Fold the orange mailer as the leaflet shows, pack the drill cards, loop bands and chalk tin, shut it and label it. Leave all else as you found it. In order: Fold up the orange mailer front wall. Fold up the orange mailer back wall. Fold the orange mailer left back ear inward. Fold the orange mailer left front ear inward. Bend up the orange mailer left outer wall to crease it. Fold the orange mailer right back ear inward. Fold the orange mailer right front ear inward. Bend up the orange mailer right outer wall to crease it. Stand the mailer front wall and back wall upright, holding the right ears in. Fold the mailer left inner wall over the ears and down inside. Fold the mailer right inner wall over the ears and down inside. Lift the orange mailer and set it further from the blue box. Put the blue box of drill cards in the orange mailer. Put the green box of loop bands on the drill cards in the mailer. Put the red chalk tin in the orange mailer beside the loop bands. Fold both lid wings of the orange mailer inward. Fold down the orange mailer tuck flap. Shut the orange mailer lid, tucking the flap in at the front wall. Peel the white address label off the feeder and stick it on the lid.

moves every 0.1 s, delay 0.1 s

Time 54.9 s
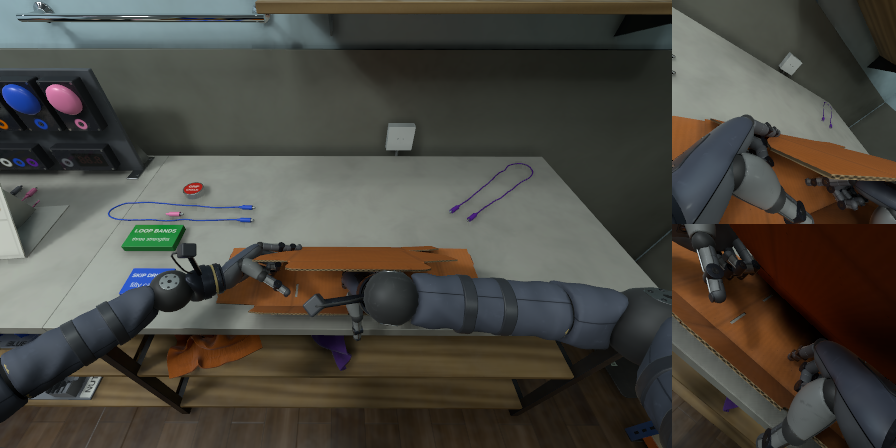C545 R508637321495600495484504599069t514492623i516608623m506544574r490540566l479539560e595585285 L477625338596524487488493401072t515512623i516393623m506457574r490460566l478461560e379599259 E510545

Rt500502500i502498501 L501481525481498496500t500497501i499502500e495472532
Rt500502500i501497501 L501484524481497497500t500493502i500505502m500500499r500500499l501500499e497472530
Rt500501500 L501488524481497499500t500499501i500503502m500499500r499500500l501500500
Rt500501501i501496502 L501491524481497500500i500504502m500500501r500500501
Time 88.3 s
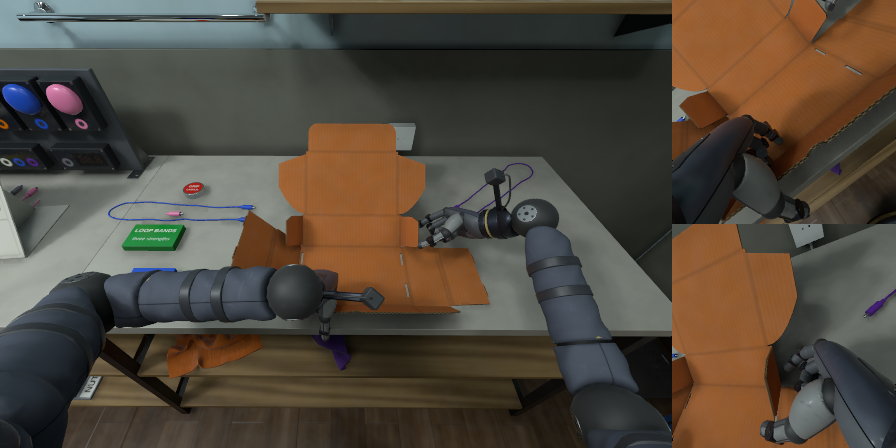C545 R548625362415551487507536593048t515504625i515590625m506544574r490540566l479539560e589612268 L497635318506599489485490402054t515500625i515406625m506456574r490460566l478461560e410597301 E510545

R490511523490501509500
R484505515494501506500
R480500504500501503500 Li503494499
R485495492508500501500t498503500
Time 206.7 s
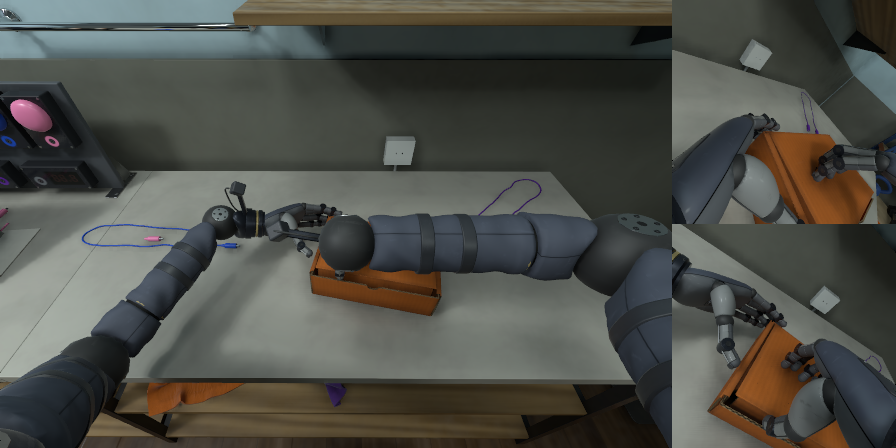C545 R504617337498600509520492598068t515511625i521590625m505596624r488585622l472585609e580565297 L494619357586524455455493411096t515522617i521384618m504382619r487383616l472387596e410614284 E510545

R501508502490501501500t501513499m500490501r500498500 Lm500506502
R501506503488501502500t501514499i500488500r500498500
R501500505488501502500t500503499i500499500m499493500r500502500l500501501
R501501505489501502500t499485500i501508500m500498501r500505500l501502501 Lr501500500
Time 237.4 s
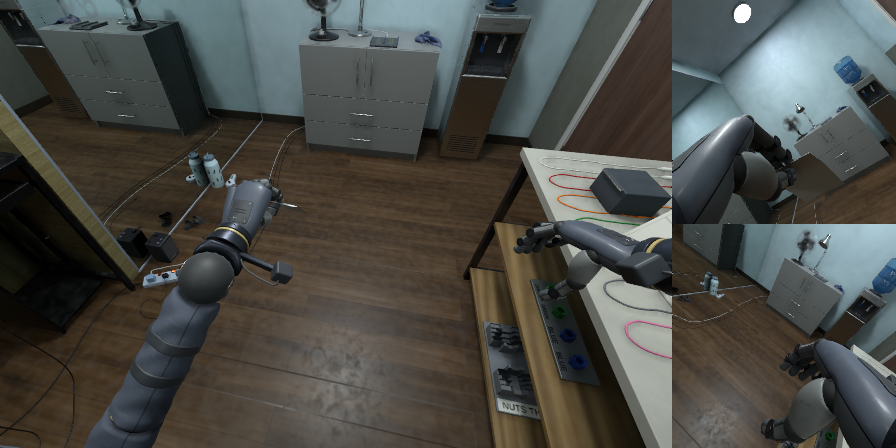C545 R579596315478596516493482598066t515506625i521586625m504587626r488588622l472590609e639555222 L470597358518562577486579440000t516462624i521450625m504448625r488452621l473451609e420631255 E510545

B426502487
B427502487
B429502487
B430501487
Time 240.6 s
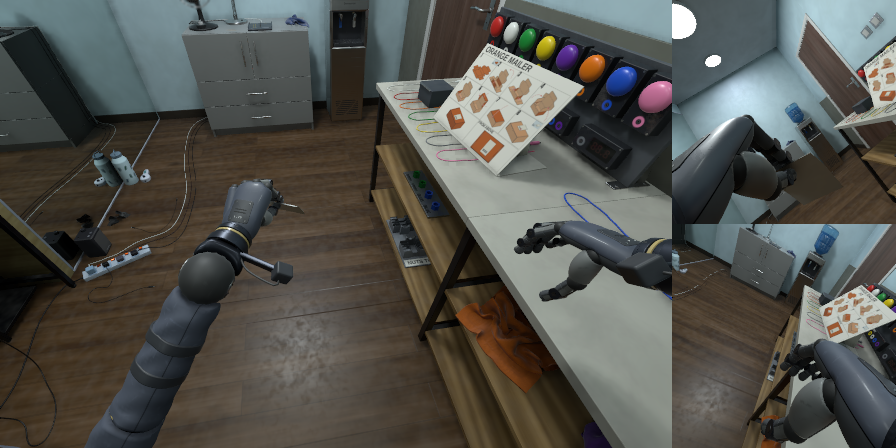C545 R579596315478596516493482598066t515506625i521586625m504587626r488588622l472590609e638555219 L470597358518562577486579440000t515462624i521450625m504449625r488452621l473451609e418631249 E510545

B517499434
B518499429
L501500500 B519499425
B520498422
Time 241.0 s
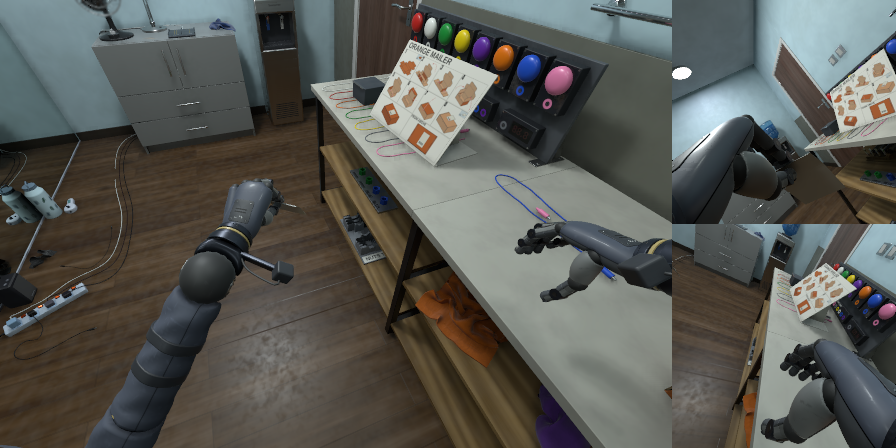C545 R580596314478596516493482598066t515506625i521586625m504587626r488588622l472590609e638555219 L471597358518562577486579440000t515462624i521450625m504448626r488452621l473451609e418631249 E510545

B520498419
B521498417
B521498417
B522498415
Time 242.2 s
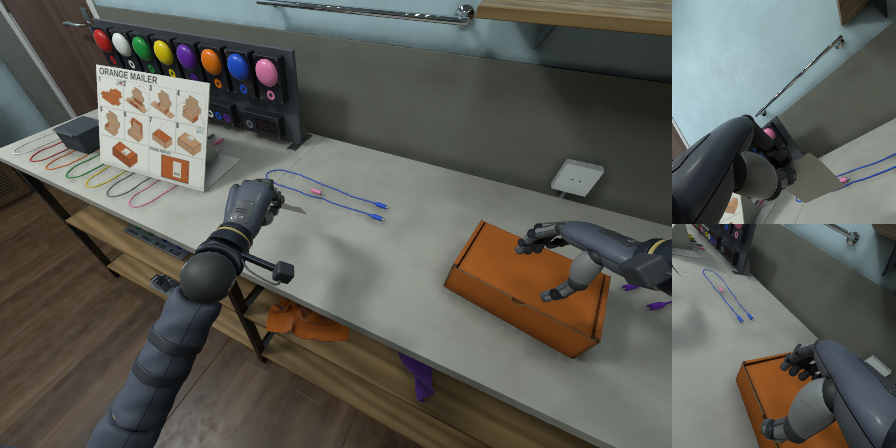C545 R580596314477596516493482598066t515506625i521586625m504587626r488588622l472590609e638555219 L471597358518562577486579440000t515462624i521450625m504448626r488452621l473451609e418631248 E510545

B518498430
B517498434
B516498439
B515498443
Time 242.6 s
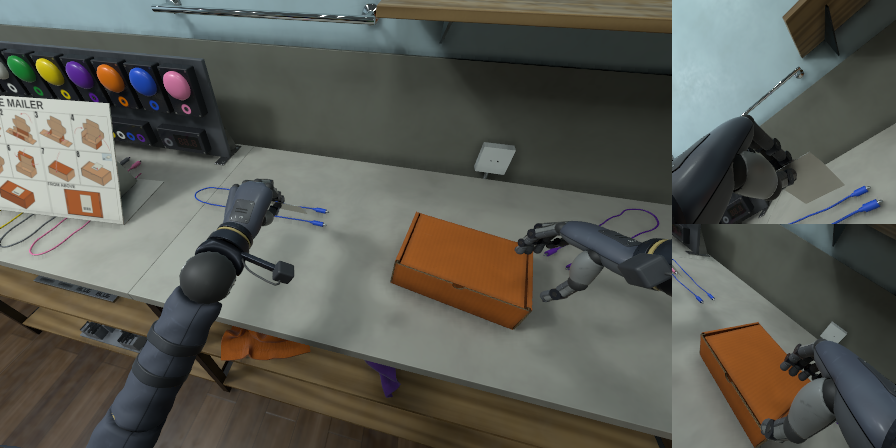C545 R580596314477596516493482598066t515506625i521586625m504587626r488588622l472590609e638555219 L471597358518562577486579440000t515462624i521450625m504449626r488452621l473451609e419631249 E510545

B514499449
L499500500 B512499454
R499500500 B510499459
L499499499 B509499464
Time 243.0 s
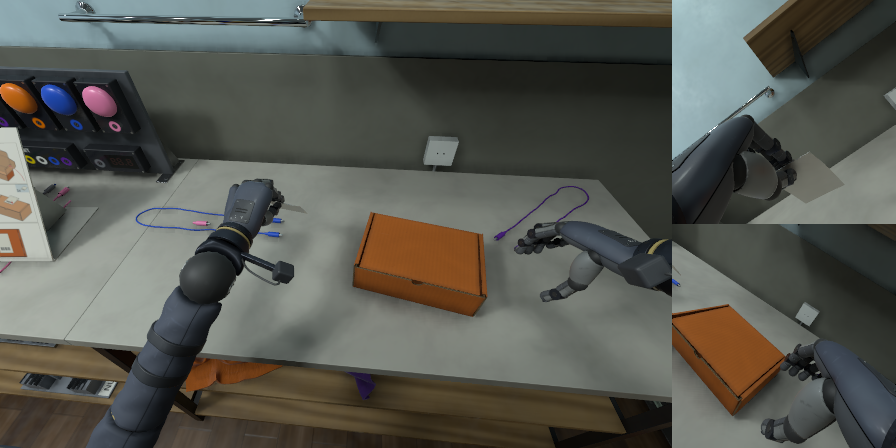C545 R579596314477596516493482598066t515506625i521586625m504587626r488588622l472590609e638555218 L471597358518562577486579440000t515462624i521450625m504449626r488452621l473451609e419631250 E510545

L499499499 B507499471
B506499478
R499499500 B504499484
R498499501 L499500499 B502499490
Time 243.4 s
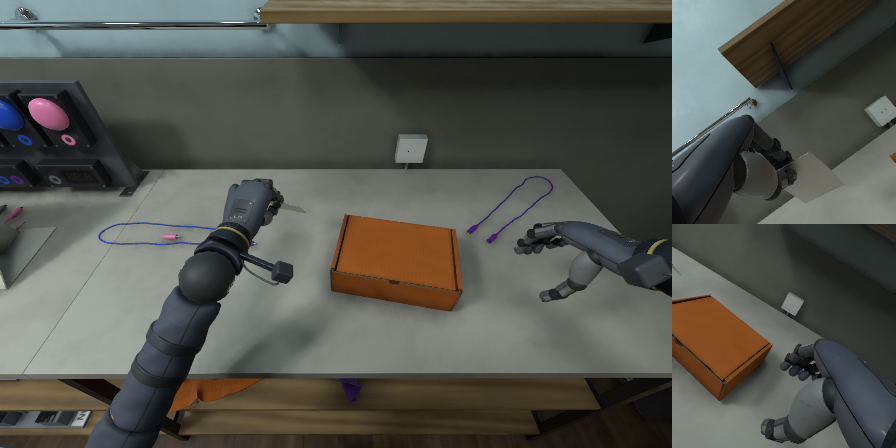C545 R579596314477596516493482598066t515506625i521586625m504587626r488588622l472590609e638555217 L470597358518562577486579440000t515462624i521450625m504449626r488452621l473451609e419631251 E510545

hold
hold
hold
hold
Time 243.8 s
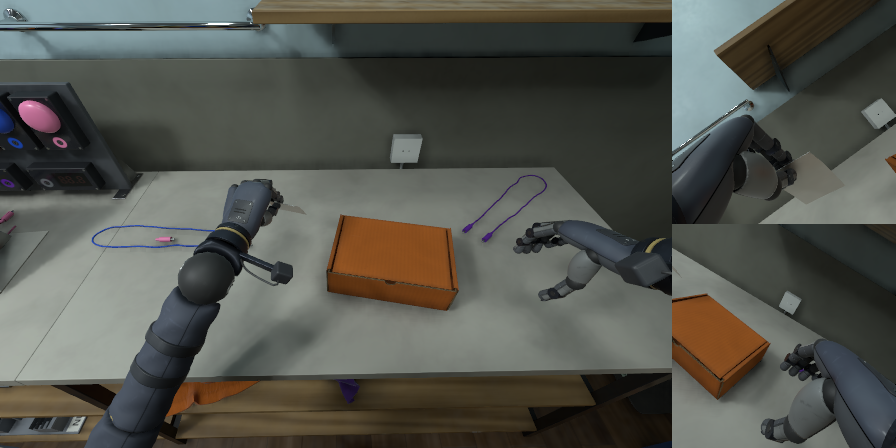C545 R579596315478596516493482598066t515506625i521586625m504587626r488588622l472590609e638555217 L470597358518562577486579440000t515462624i521450625m504449626r488452621l473451609e419631252 E510545

Le495498502 B500500500
Le480492507
Le467484513
Le462479516
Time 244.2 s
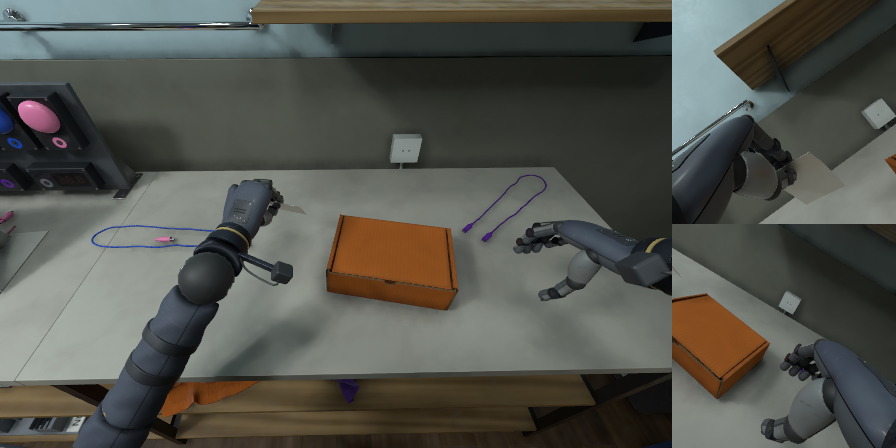C545 R579596315477596516493482598066t515506625i521586625m504587626r488588622l472590609e638555217 L470597358518562577486579440000t515462624i521450625m504449626r488452621l473451609e415629253 E510545

Le463476517
Le465474519
Le468472519
Le470470520
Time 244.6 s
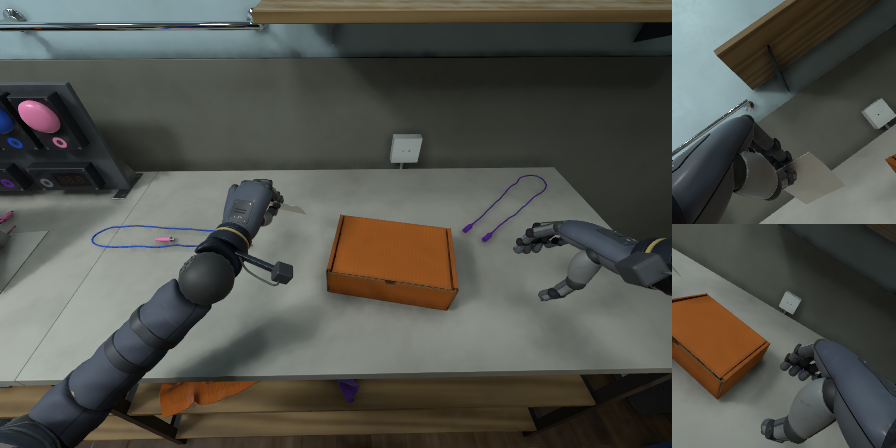C545 R579596315478596516493482598066t515506625i521586625m504587626r488588622l472590609e638555217 L470597358518562577486579440000t515462624i521450625m504449626r488452621l473451609e400619260 E510545

Le473468521
Lt502493498i500503499e476467521
Le480467520
Le483467519
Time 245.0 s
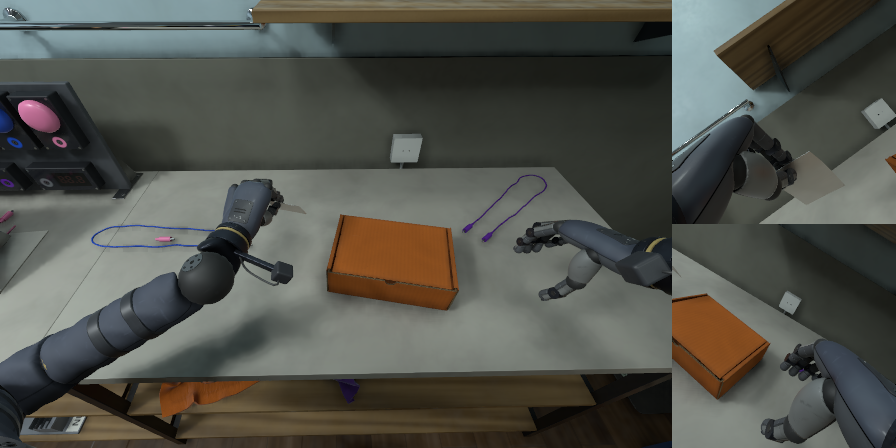C545 R579596315478596516493482598066t515506625i521586625m504587626r488588622l472590609e638555217 L470597358518561577486579440000t516462624i521450626m504449626r488452621l473451609e388606269 E510545

Le486468518
Le489469517
Le492471516
Le494472515
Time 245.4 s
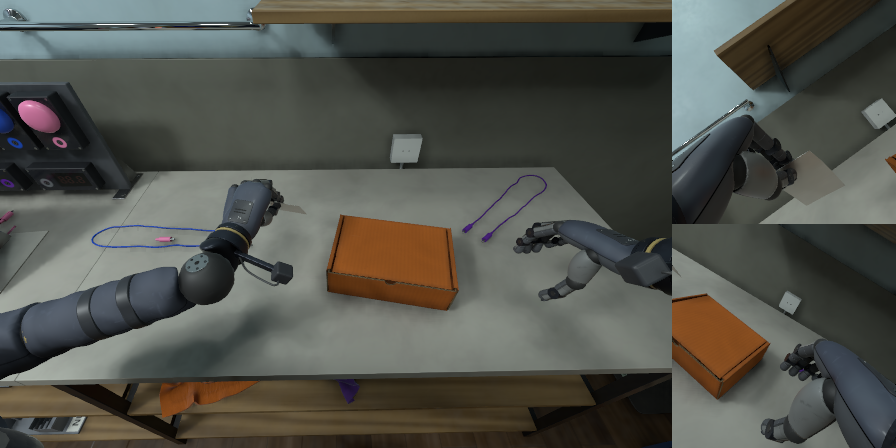C545 R579596315478596516493482598066t515506625i521586625m504587626r488588622l472590609e638555217 L470597358518561577486579440000t516461624i521450626m504449626r488452621l473451609e382592277 E510545

Le496474515
Le497475514
Le499476513
Le500477512
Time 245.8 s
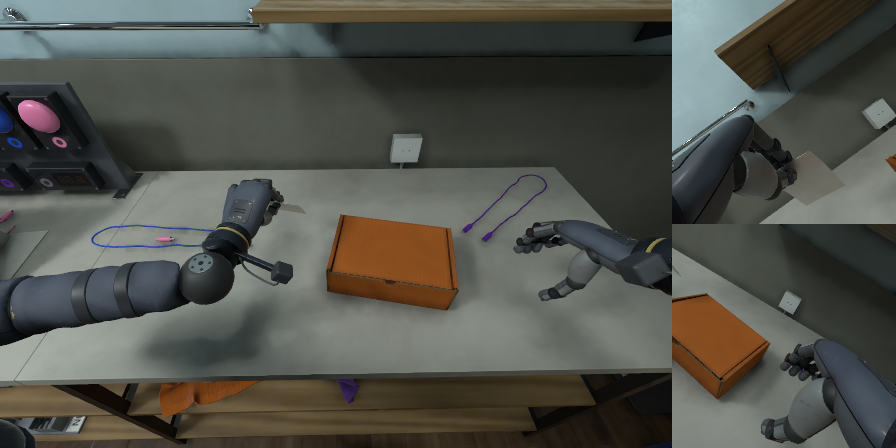C545 R579596315478596516493482598066t515506625i521586625m504587626r488588622l472590609e638555217 L470597358518561577486579440000t516461624i521450626m504449626r488452621l473451609e380581283 E510545

Le501477512
Le501478511
hold
hold
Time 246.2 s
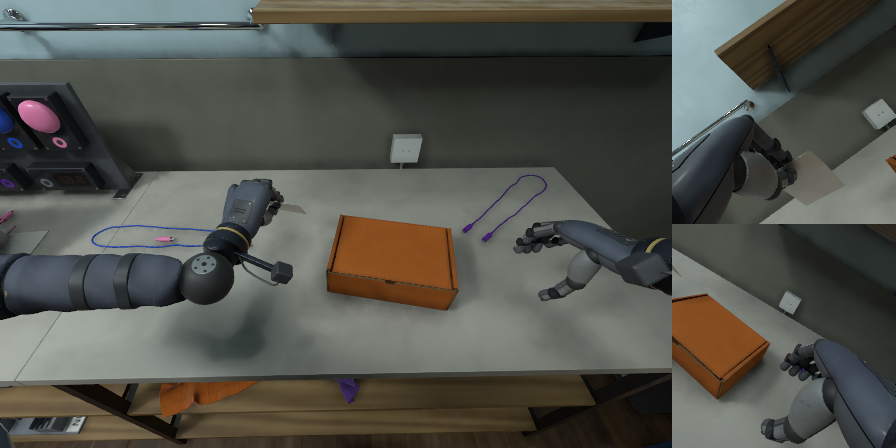C545 R579596315478596516493482598066t515506625i521586625m504587626r488588622l472590609e638555217 L470597358518561577486579440000t516461624i521450626m504449626r488452621l473451609e380571288 E510545

R498501502500499500500 L504500499
R491508510499494501500 L522496495e516505518
R483517520497489502500 L542492491500499500500e532512533
R480521526497487502500 L552492490e544515539
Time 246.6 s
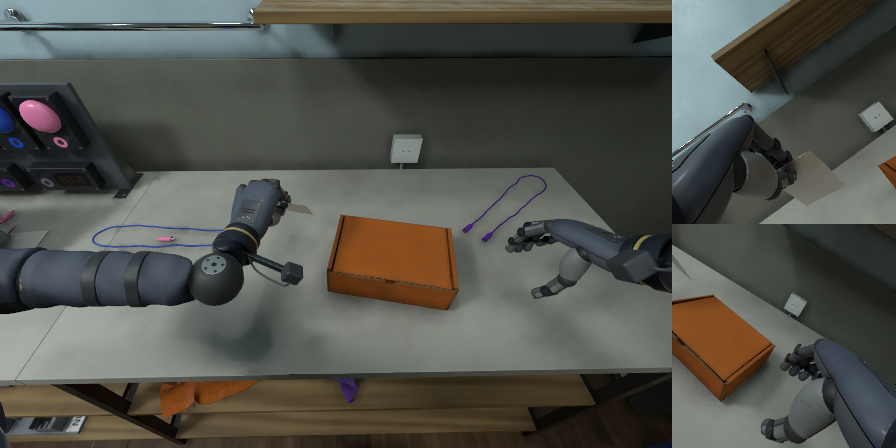C545 R576598318476596513487483598066t515506625i521586625m504587626r488588622l472590609e639555220 L477595357518561577486579440000t516461624i521450626m504449626r488452621l473451609e384571292 E510545

R480521527497486502500 L553494489500499500500e551516537
R479520525497486502500 L552495488501499500500e554518532
R478519524497486503500 L552497487501499500500e557518527
R478519525497487503500 L552499488500499500500e559516522
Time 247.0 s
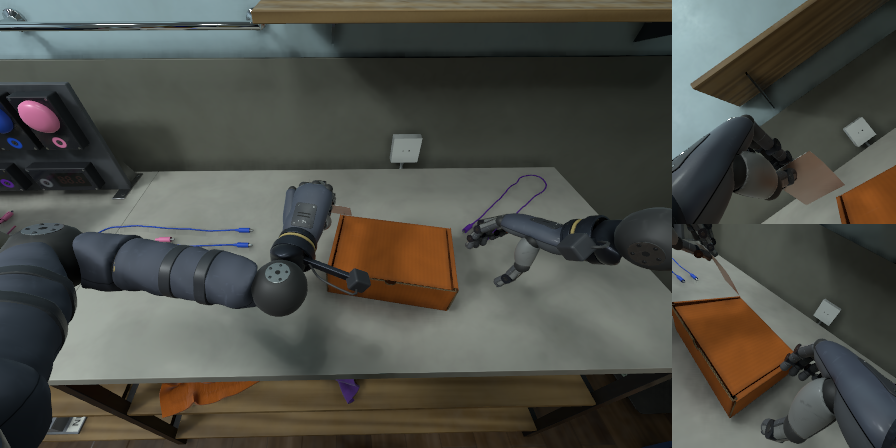C545 R567607329471596502467488594066t515506625i521586625m504587626r488588622l472590609e636560237 L499593351517561577487579440000t516461624i521450626m504449626r488452621l473451609e404578307 E510545

R480520524498487502500 L552500489500499500500e560514517
R485520518499490501500 L551501489500499500500e560511512
R491517511499494501500 L550501488500499500500e557509507
R496509504 L544503488e550508502
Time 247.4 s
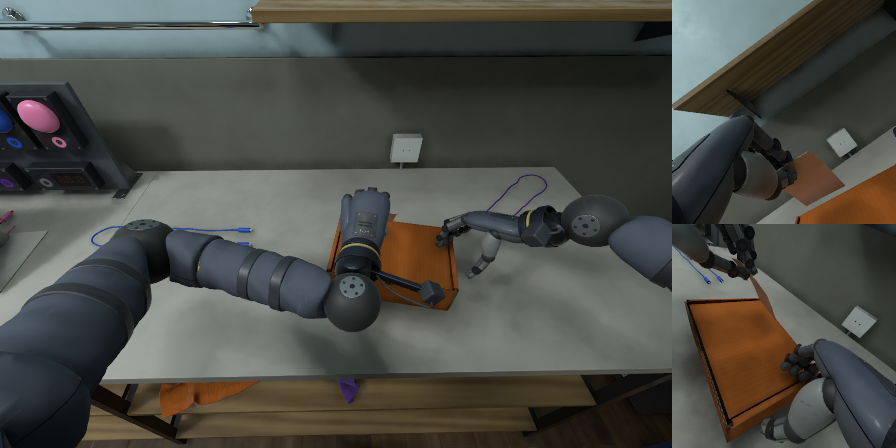C545 R559616337468595494452490587066t515506625i521586625m504587626r488588622l472590609e630566252 L522593346515561578488579440000t516461624i521450626m504449626r488452621l473451609e430584315 E510545

R499504500 L536506491500499500500e540508499
L520514496e522509497
L506521499e505510495
L499523496e498511495
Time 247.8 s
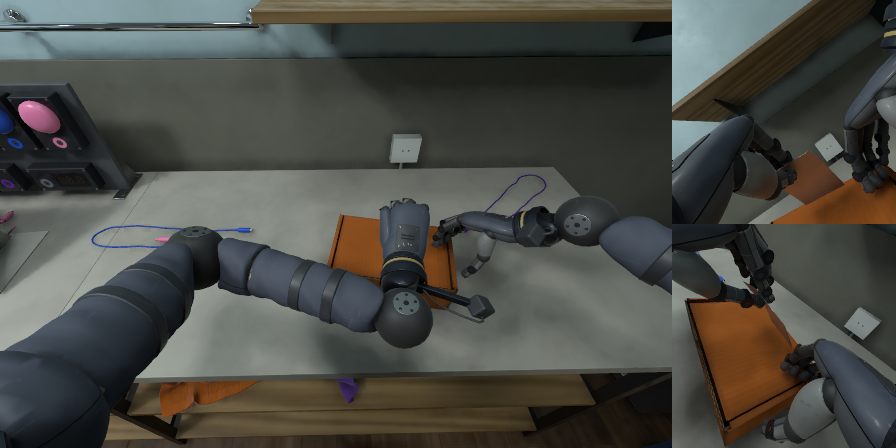C545 R558617338468595494451489587066t515506625i521587625m504587626r488586621l472590609e629567254 L534598343514561578489579440000t516461624i521450626m504449626r488452621l473451609e447588315 E510545

R499503499r499502501 L497522491499501500500e499511494
Rr499503501 L498521489496500500500e499511494
L498520490493500501500e499509495
Rr499503501 L498519493489500502500e499507496
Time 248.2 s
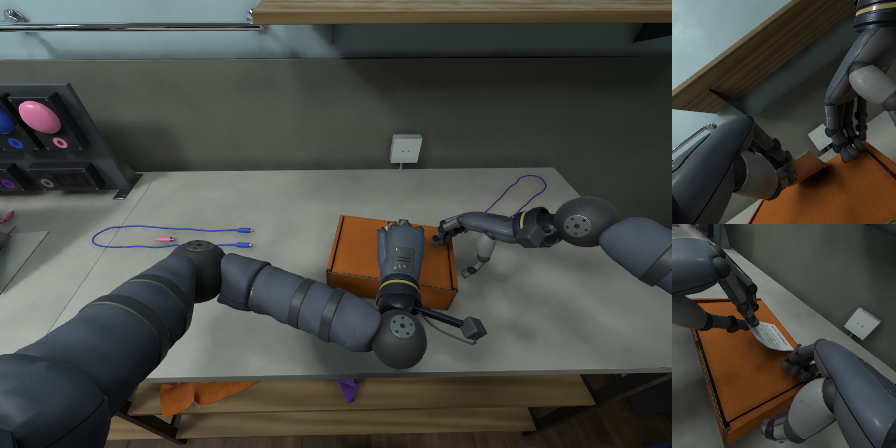C545 R559617338468595494451489587066t515506625i521587625m504587626r488586621l472590609e629567254 L534607339514564575489577437000t516461624i521450626m504449626r488452621l473451609e447593313 E510545

Rr499504501 L498515496485500502500
L500510499483500503500
L500505501484500503500
Rr499505501 L500501501490500502500
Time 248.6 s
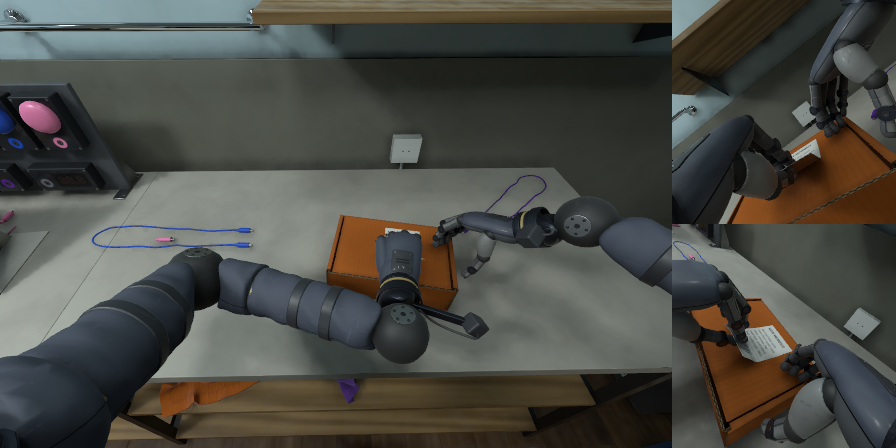C545 R559617338468595495451489587066t515506625i521587625m504587626r487586622l472590609e629567254 L533614337511579560486561422000t516462624i521450626m504449626r488452621l473451609e446596311 E510545

L500500500
hold
Rr499506500
Lt501494498
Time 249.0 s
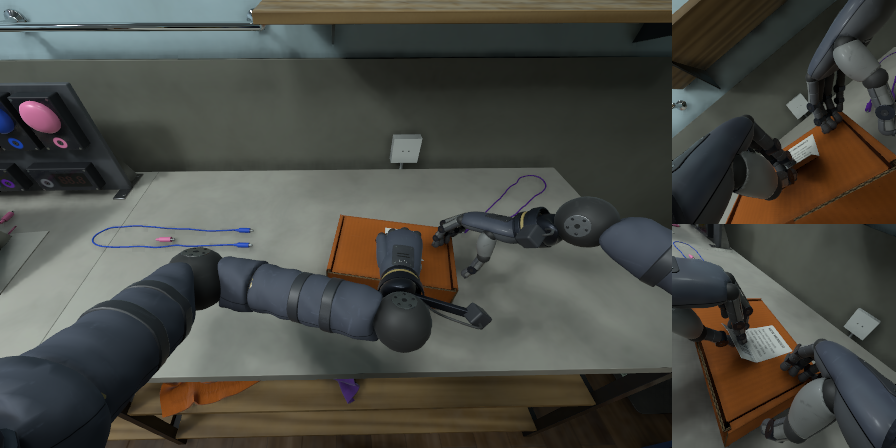C545 R559617338468595495451488587066t515506625i521587625m504587626r487586622l472590609e629567254 L533614337510583555485556418000t516462624i521450626m504449626r488452621l473451609e446596311 E510545

Lt500498500i500501500m500501500
Lt500501500i500499500m500499500r500499500l500499500
Lt500502500i500498500m500498500r500497500l500497500
Lt500503500i500495501m500496500r500496500l500496500
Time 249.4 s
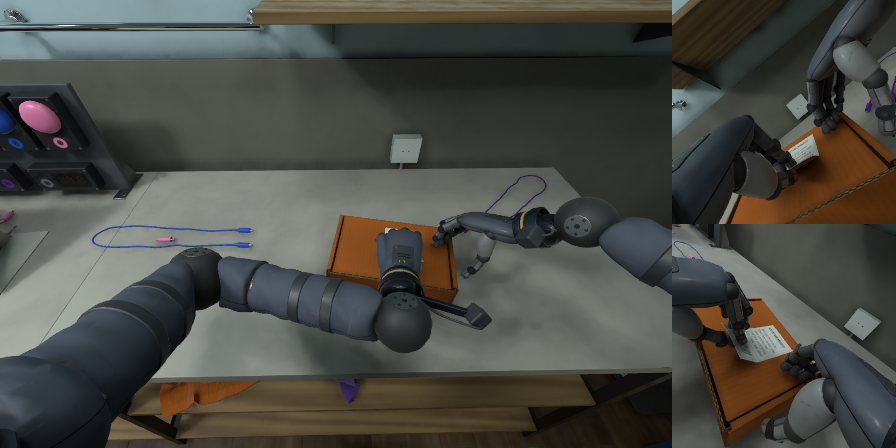C545 R558617338468595494451489587066t515506625i521587625m504587626r487588622l472590609e629567254 L533614337510583555485556419000t516464625i521450625m504449626r488451621l473450609e446596311 E510545

Rr500504500 Lt500504500i500493501m500495500r500495500l500495500
Lt500511500i501482501m500488500r500486500l500485500
Lt500511499i500485499l500487500
Rr499502501 Lt499510499i500490499m500494500l499491500
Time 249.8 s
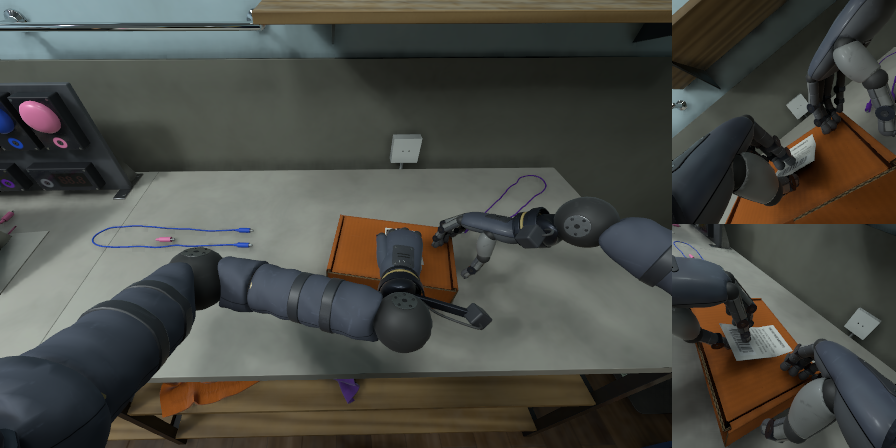C545 R558617338468595494451489587066t515506625i521587625m504587626r488589621l472590609e629567254 L533614337510583555485556419011t516469625i521444627m504442626r488444621l473442609e446596311 E510545

Li500497499l500497500
L499499498499500500500t498507500i500499500m500499500r500498501l500498500
Rr498501500 L498498491492500501500l500498500
Rr498500500 L497497486485500503500t500498501e504498501
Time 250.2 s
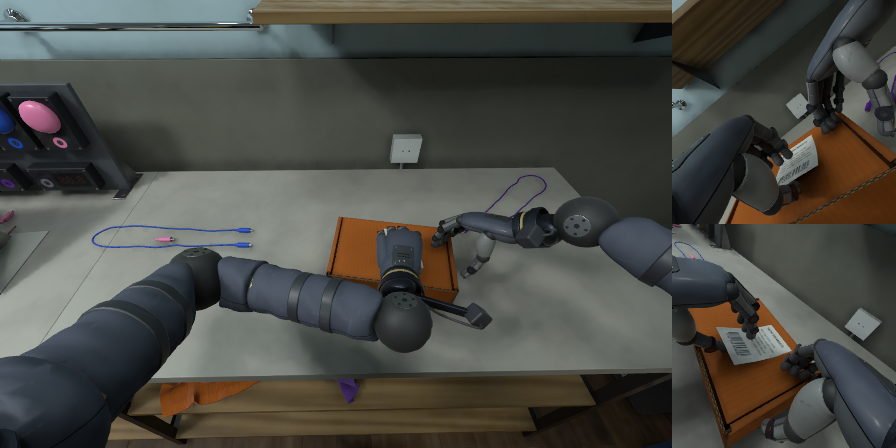C545 R558617338468595494451489586066t515506625i521587625m504587626r488590622l472590609e629567254 L533614336510584553485554417029t515479624i521435625m504435626r488435622l473433609e447596311 E510545

L498497489482500503500t500493501e505497502
Rr499499501 L500495496481500503500t500493500
L502490507481500504500
Rr499498501 L503485516481500504500t500498500
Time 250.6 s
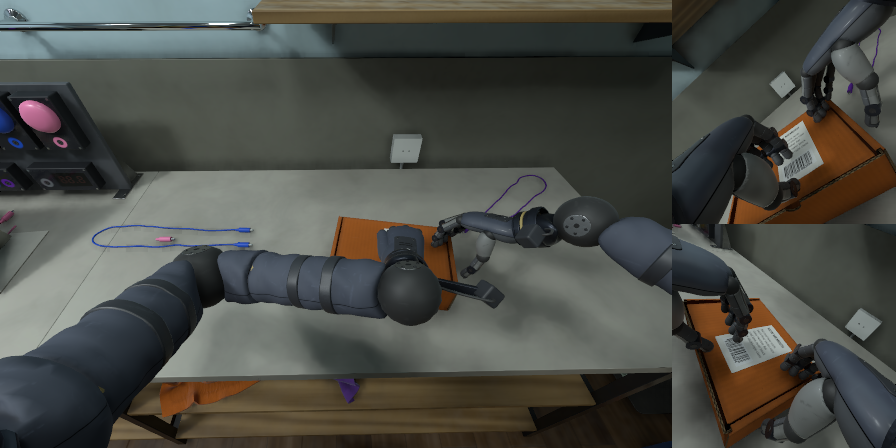C545 R558617338468595494451488586066t515506625i521587625m504587626r488589622l472590609e629567254 L532612331506596529483529406024t515474624i521434625m504435626r488434622l472432609e449595312 E510545

L506491522481501502500e506486507
L508500526481501500500e504481509
Rr498498500 L508505529481500500500e506482508
Rr498497500 L508506529482499500500e510488504
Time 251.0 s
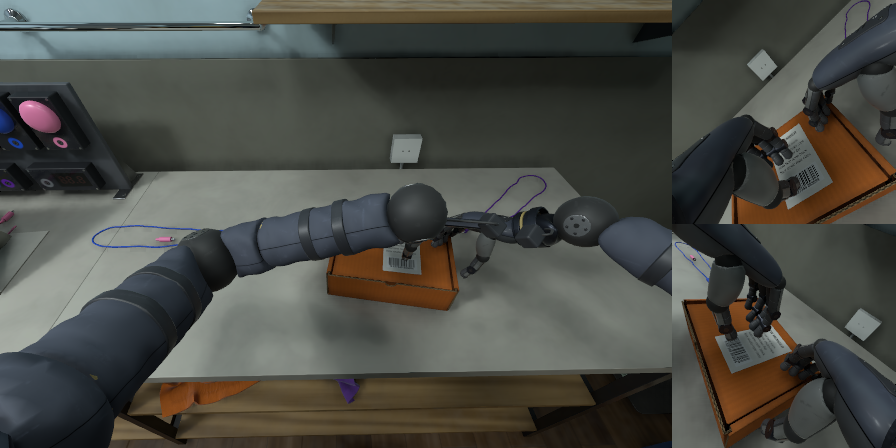C545 R558617338468595494451488586066t515506625i521587625m504587626r488589622l472590609e629567254 L535610340503600501482501402023t515472625i521434625m504435626r488434622l472432609e452589315 E510545

L508510529487500500500e512493502
L507514525492500500500
Rr499497500 L503514510496500500500
L499511494
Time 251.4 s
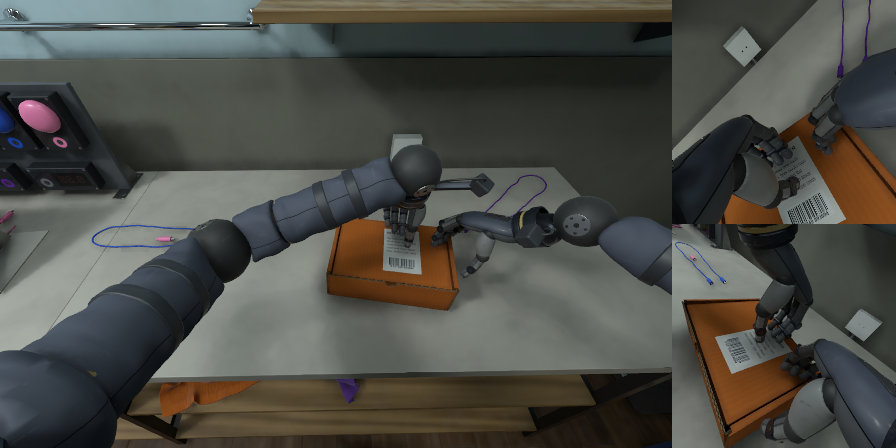C545 R558617338468595494451488586066t515506625i521587625m504587626r487589622l472590609e629567254 L538614350502598482482483403023t515472625i521434625m504435626r488434622l472432609e456585316 E510545

Rr499497500 L496507480
L494504472m500499500
Rr499496500 L494504469e489501501
L495504468e487489506
